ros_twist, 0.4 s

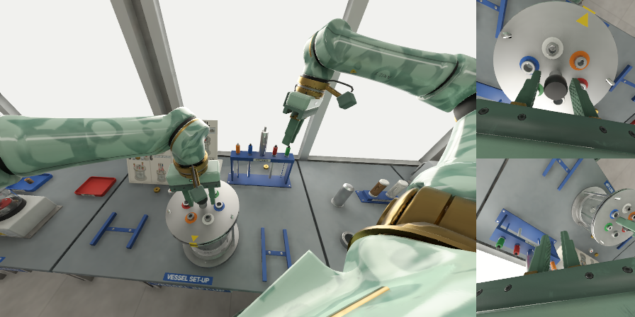R 348 -363 1161, 0 24 -97, -25 94 23, 18. L 382 -101 1044, -2 0 -100, 45 89 0, 46. Base. Head -34 42. Camera 126 -47 1411, 62 -41 -67, -55 -83 0

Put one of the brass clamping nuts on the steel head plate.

right_twist: {linear: {x: 0.000, y: 0.000, z: 0.000}, angular: {x: 0.00, y: 0.00, z: 0.00}}
right_gripper: {position: 0.018}
left_twist: {linear: {x: 0.000, y: 0.000, z: 0.072}, angular: {x: 0.00, y: 0.00, z: 0.00}}
left_gripper: {position: 0.046}
cmd_vel: {linear: {x: 0.000, y: 0.000}, angular: {z: 0.000}}
head: {pan: 0.00, tilt: 0.00}
